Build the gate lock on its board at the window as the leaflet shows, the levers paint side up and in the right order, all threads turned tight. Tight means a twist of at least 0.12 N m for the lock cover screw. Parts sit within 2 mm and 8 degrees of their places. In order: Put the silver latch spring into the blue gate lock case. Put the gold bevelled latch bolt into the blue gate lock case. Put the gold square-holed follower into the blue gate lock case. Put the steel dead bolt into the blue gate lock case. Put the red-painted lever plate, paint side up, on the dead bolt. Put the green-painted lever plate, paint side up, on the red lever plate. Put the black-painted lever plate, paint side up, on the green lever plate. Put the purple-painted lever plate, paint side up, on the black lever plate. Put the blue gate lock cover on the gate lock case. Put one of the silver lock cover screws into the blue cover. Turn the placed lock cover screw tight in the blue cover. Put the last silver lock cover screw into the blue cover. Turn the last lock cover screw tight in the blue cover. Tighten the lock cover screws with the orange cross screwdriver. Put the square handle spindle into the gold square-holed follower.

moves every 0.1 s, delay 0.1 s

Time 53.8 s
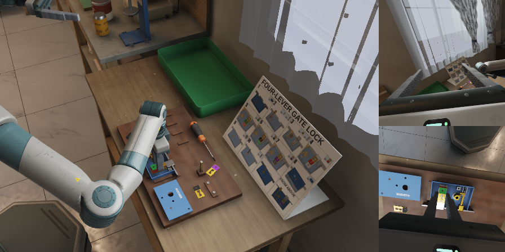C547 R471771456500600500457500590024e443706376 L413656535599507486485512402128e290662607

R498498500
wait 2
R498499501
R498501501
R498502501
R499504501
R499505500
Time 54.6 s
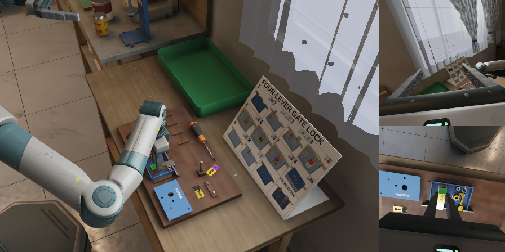C547 R471772457500600500457500590024e443707376 L413656535599507486485512402128e290662607

R499507500
R499506500
R499505500
R499503500
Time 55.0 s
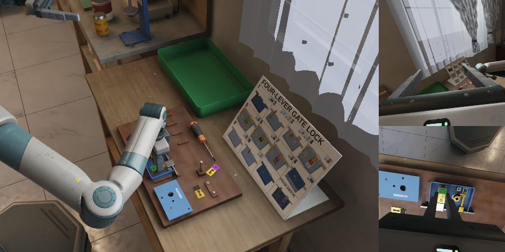C547 R471774457500600500457500590024e442707376 L413656535599507486485512402128e290662607

R498502500
R498501500
hold
hold
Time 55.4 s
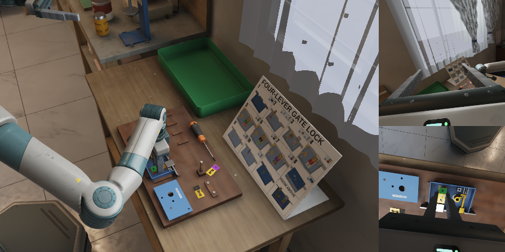C547 R471775457500600500457500590024e442708377 L413656535599507486485512402128e290662607

hold
R499499500500500500510
R499499500500500500507
hold
hold
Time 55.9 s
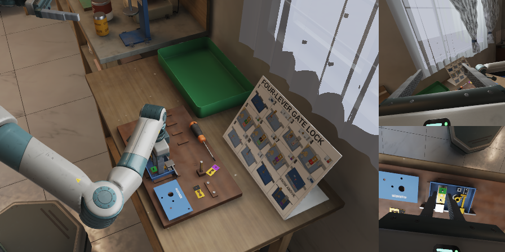C547 R471776457500600500457500590031e442708377 L413656535599507486485512402128e290662607

R499496499
R502485498
R506472496499498500500
R517466492494488498500
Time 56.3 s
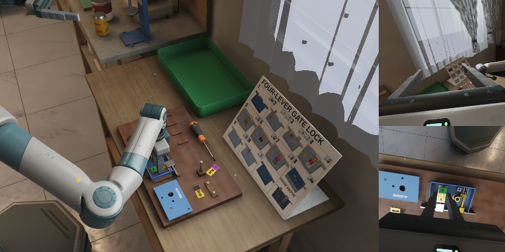C547 R471772457500600500456500590031e443706376 L413656535599507486485512402128e290662607

R527468488487475496500
R532478487480462496500
R533488487474453497500
R530495488470449500500
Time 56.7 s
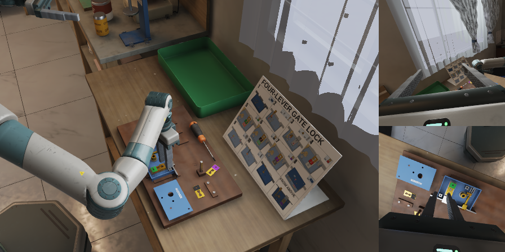C547 R481764453506598484429516569031e447704384 L413656535599507486486512402128e290662607

R528499488468448503500
R527501488466449507500
R527502488464451510500e515492544
R528504488463453513500e516486545
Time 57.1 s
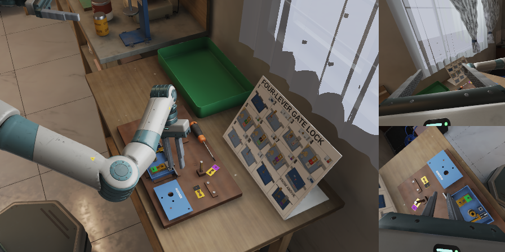C547 R490765449518588456404525511031e452704398 L413656535599507486486512402128e290662607

R530505488464457515500e515483543
R529508488469467514500e511485538
R525510489477477511500e507490530
R516507492487487506500e504494519
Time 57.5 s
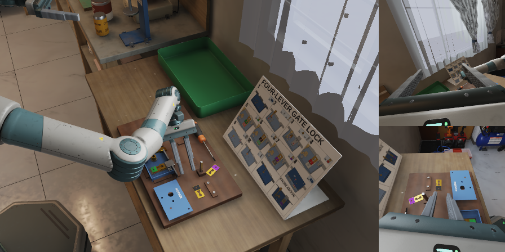C547 R500768445527572435406504466031e456699410 L413655535599507486486512402128e290662607

hold
hold
hold
hold
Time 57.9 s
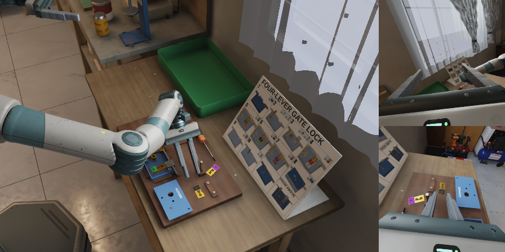C547 R502769444529569434408500460031e456698411 L413655535599507486485512402128e290662606

R499499500
R500495496500500500505
R503488489
R508482479
R512482470500501500500
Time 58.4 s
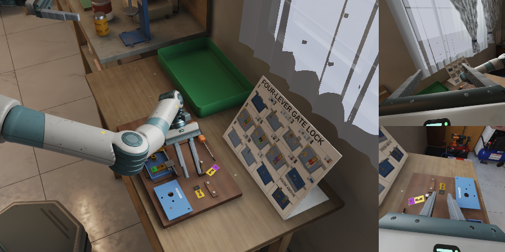C547 R503767442529569433408500460036e456697409 L413656535599507486485512402128e290662606

R512494470
R509514477
R504529487500501500500
R501533495
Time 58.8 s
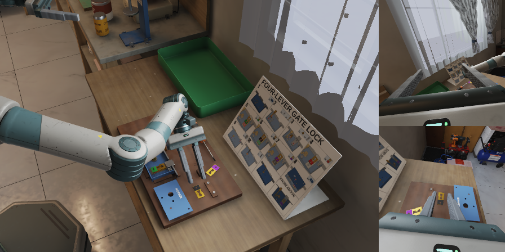C547 R507767434528569433408500461036e456696404 L413655535599507486485512402128e290662606

R499526499
R499515500
hold
hold
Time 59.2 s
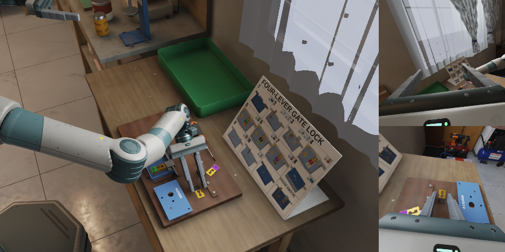C547 R507775433527569433408500462036e455699405 L413656535599507486486512402128e290662607

hold
R499501500
hold
hold
R498501500500500500464
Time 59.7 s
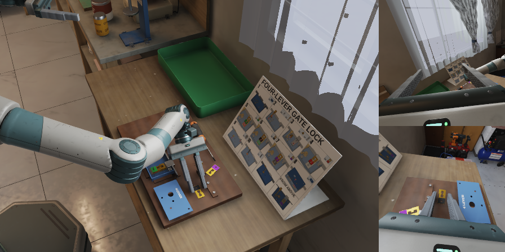C547 R507775433528569433408500462036e455699405 L413655535599507486485512402128e290662607

hold
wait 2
R498499501
R493492503501498500500
R487483507501495500500
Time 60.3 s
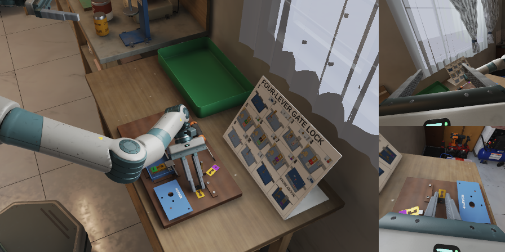C547 R507775433528569433408500462023e455699405 L413656535599507486485512402128e290662606

R477477514500482500500
R468477519500469500500
R462482522499456500500
R461486522499450500500
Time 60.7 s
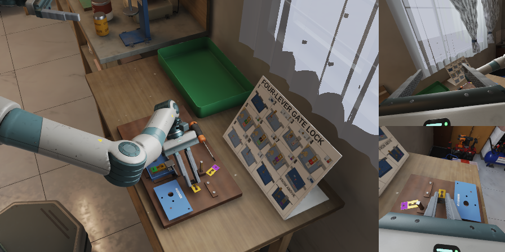C547 R502770437538569439415501447023e455696400 L413656535599507486485512402128e290662607

R462490522500446500500
R464492521500444500500
R464494521500443500500
R463495522500443500500
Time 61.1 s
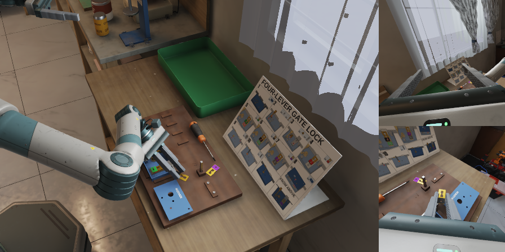C547 R490767444566568469457501410023e452691385 L413655535599507486485512402128e290662607

R460496524500444500500
R458498525500447500500
R461502524500458500500
R468507520500471500500
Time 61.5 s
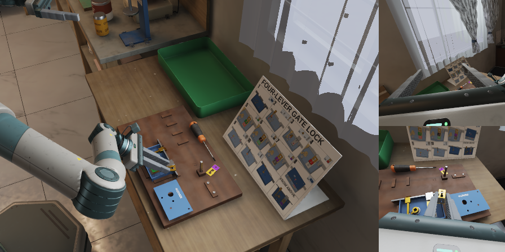C547 R476766452571568517524500403023e444681365 L413655535599507486485512402128e290662607

R479509513500484500500
R489507507
hold
hold
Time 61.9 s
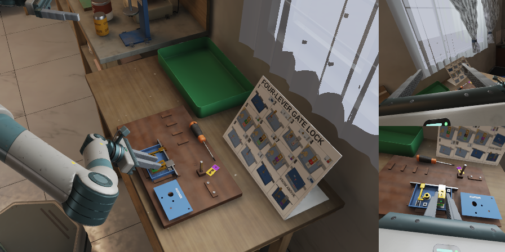C547 R470768457566569531542500409023e444681364 L413656535599507486486512402128e290662607

hold
hold
hold
R500501500
R500502500
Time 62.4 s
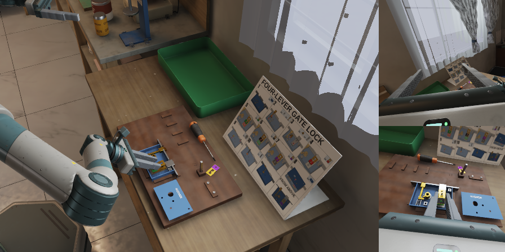C547 R470769456566569531542500409023e444681364 L413655535599507486485512402128e290662607

R499503500
R499504500
R499505500
R499507499
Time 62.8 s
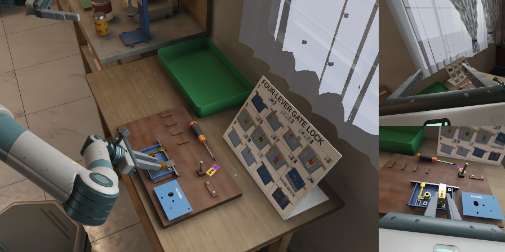C547 R470770457566569531542500409023e444682365 L413656535599507486485512402128e290662607

hold
R498503500
R498501500
R498501500
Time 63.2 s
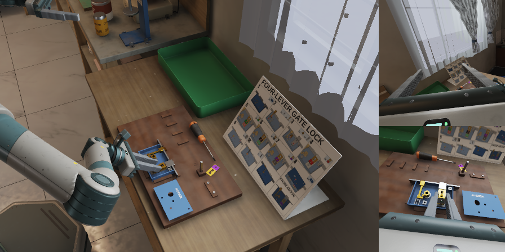C547 R470772457566569531542500409023e444683365 L413656535599507486485512402128e290662607

hold
hold
R499499500
hold
hold
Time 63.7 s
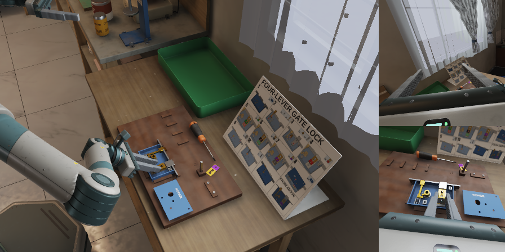C547 R470772456566569531542500409023e444683365 L413656535599507486485512402128e290662607

R499499500500500500510
R499499500500500500508
hold
hold
R502493502501501501500
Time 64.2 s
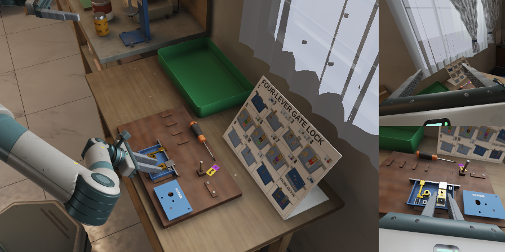C547 R470772457566569531542500409031e444683365 L413656535599507486485512402128e290662607

R509484505503503503500
R519478510508511509500
R529480516515522517500
R535486519521533524500e509492512
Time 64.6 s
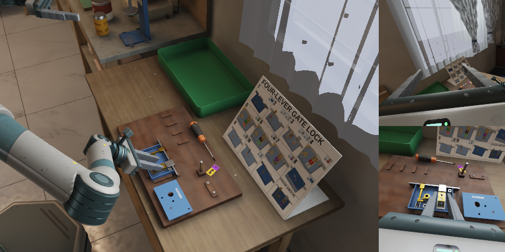C547 R473769458565570531539504408031e444681365 L413656535599507486485512402128e290662607

R536491520525541528500
R535494518525545529500
R532496515524548529500
R531498512521549529500
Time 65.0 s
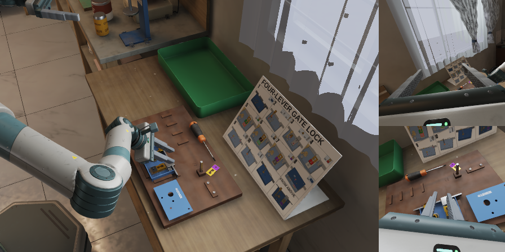C547 R485766464555580525495533406031e447679369 L413656535599507486486512402128e290662607

R530498508519551528500
R530498506517552527500
R531498503515554525500
R531498499512555524500e512505529
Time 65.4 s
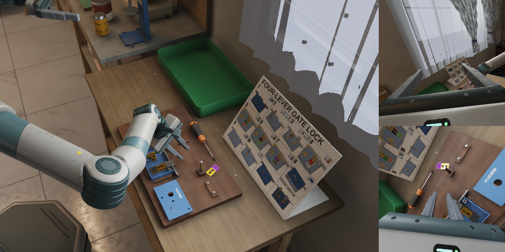C547 R496766467537591517429539441031e451681377 L413656535599507486486512402128e290662607

R531498496510555523500
R532497493507556521500
R532498490505556520500
R534499488502557519500
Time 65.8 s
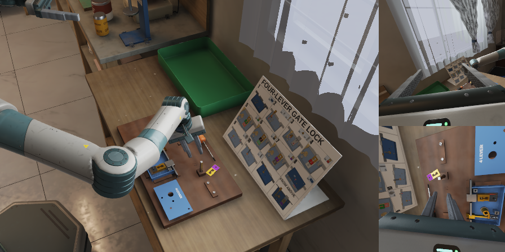C547 R507766466520597509402520500031e455683387 L413656535599507486486512402128e290662607

R537501485500556518500
R536504485498550515500
R532507487497538511500
R523508490497525506500
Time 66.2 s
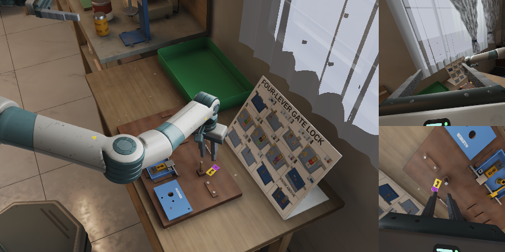C547 R518767462505600503414503552031e457685397 L413656535599507486486512402128e290662607

hold
hold
hold
hold
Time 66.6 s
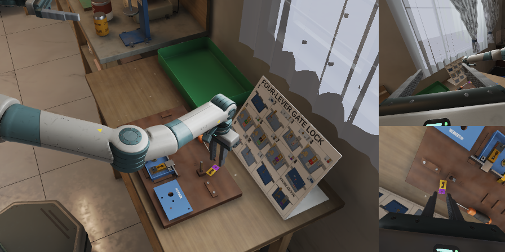C547 R524769459499600500428499569031e458687406 L413656535599507486486512402128e290662607

hold
R495503496500500500509
R491508492e499500493
R488514489
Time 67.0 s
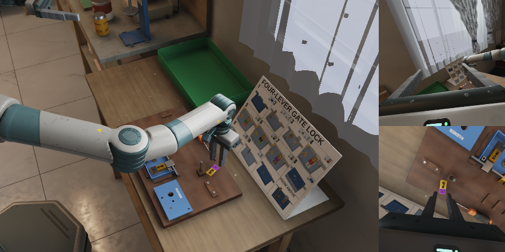C547 R523769459500600500428500569040e458687405 L413656535599507486485512402128e289662607

R488518488
R491519492
R494517495
R497511499
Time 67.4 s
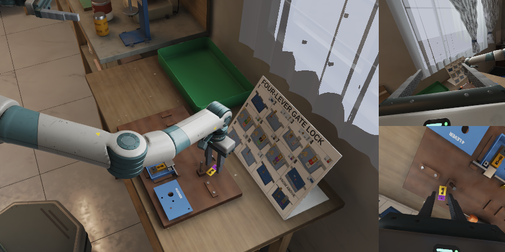C547 R520775456500600500428500569040e457689401 L413655535599507486485512402128e289662607

R498506499
hold
hold
R499500500500500499460
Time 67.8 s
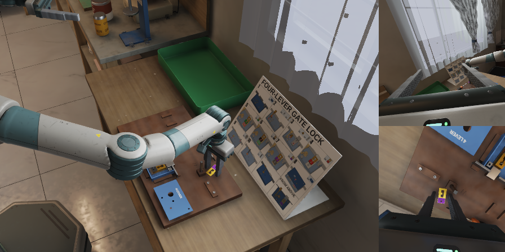C547 R520778455500600500428500569040e457689401 L413655535599507486486512402128e289662607

hold
hold
hold
R498497500
R498487500
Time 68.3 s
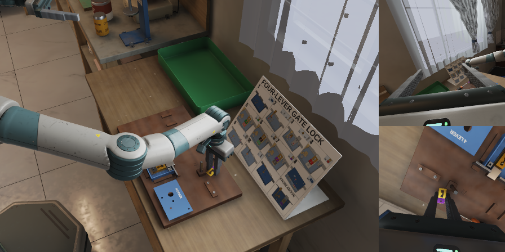C547 R520778455500600500428500569024e457689401 L413656535599507486485512402128e290662607

R498473500
R499452500500499500500
R497438500500496500500
R489438500500482501500
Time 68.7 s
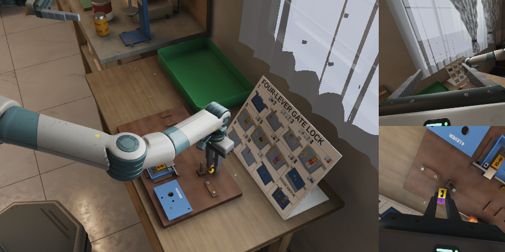C547 R520772455501600500428500569024e457687399 L413656535599507486485512402128e289662607

R480448500499466501500
R470467500499452501500e497484482
R464483501500445500500
R461497501500442500500
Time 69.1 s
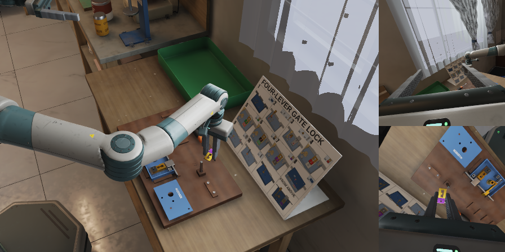C547 R514754456500600500407501538024e457679392 L413655535599507486485512402128e289662607

R461504501500441500500
R463509501500440500500
R464510501500440501500
R466511501500440501500
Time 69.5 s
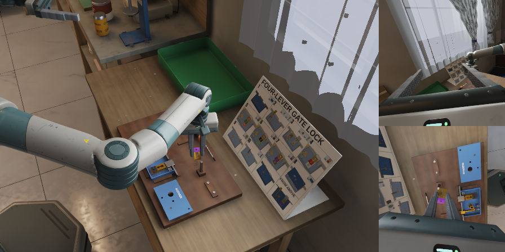C547 R502755456501600500404501473024e454679385 L413655535599507486485512402128e289662607

R466511500500441500500
R466512500500441500500e497500492
R466513500500441500500e497499492
R465514501500440500500e497500493
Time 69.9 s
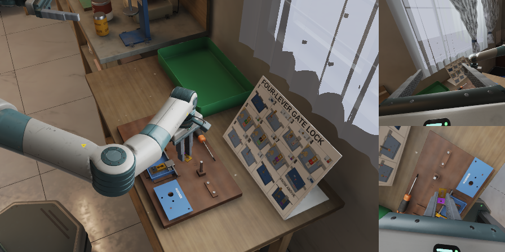C547 R492759456501600500441500419024e453679381 L413656535599507486485512402128e289662607

R463515501500440500500e497501493
R461517501500441500500
R460518500500444500500
R462518501500454500500
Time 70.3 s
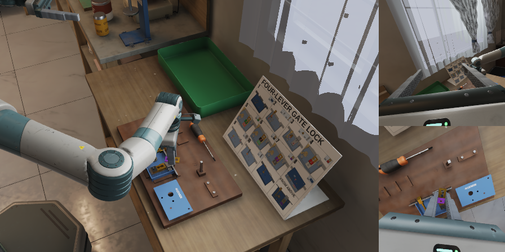C547 R481765457501600500504500400024e452679378 L413656535599507486485512402128e289662607

R467517501500465500500
R477513501500479500500
R487508500
R495503500
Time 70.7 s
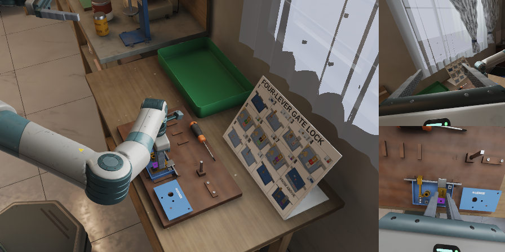C547 R471770457501600500542499409024e451680377 L413655535599507486485512402128e290662607

hold
hold
hold
R499500500500500500500
R499501499
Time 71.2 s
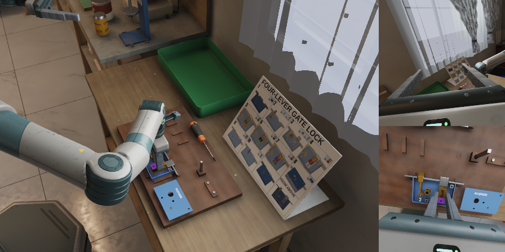C547 R471771457501600500543500410024e451680377 L413656535599507486485512402128e290662607

R499503499
R499503499
R499504500
R499504500
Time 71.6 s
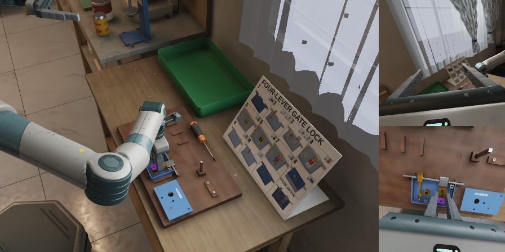C547 R471772456500600500543500410024e451681377 L413655535599507486485512402128e290662607

R499504500
R499503500
hold
hold
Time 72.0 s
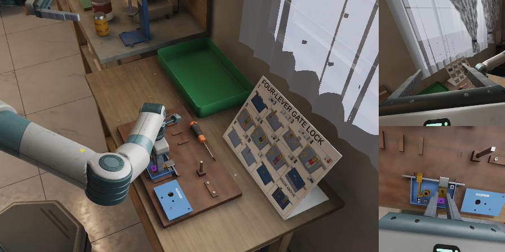C547 R471774456500600500543500410024e451681378 L413656535599507486485512402128e290662607

hold
R499499500500500500510
R499499500500500500507
hold
hold
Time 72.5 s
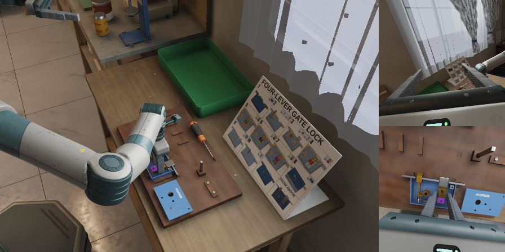C547 R471774456500600500543500410031e451681378 L413656535599507486485512402128e290662607

R499496499
R502488492500504500500
R506479483500510500500
R511476471500525500500
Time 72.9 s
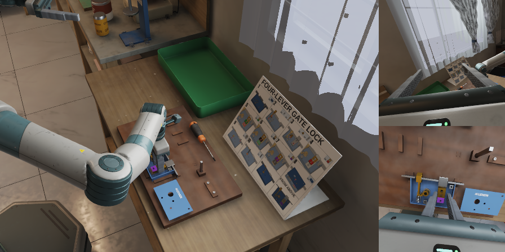C547 R472772455500600500540500408031e450680376 L413656535599507486485512402128e290662607

R514478463500541500500
R516484459500554500500
R516489460500561500500
R515492462500562500500
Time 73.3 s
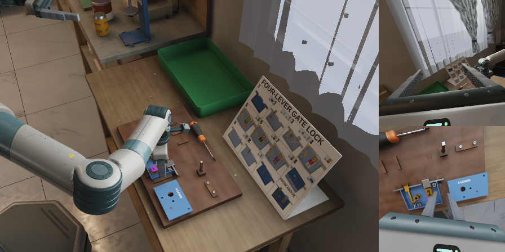C547 R477766442500600500489500401031e446675367 L413655535599507486485512402128e290662607

R515494462500563500500
R516495461500562500500
R516497459500560500500
R515500461500548500500
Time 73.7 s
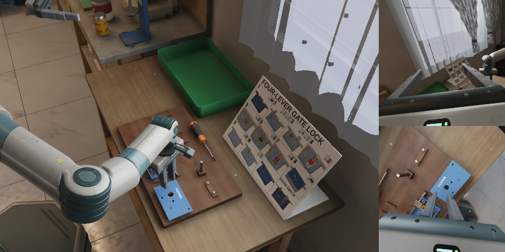C547 R481765432500600500434500425031e443672361 L413656535599507486485512402128e289662607

R513504466500535500500
R508504478500520500500
hold
hold
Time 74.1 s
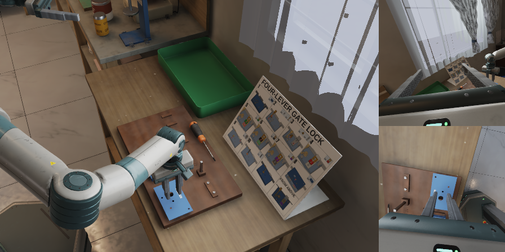C547 R486766422500600500410500456031e439669356 L413655535599507486485512402128e289662607

hold
hold
hold
R501502495500500500540
R503507490500500500540
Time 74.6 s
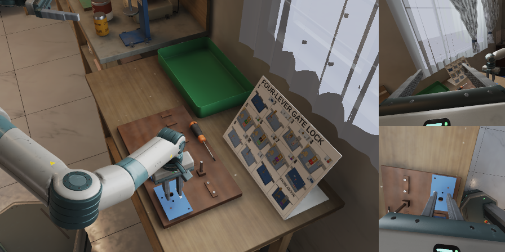C547 R486766421500600500410500457045e439669356 L413656535599507486485512402128e289662607

R505512487500500500540
R505516487500500500531
R503518490
R501518494
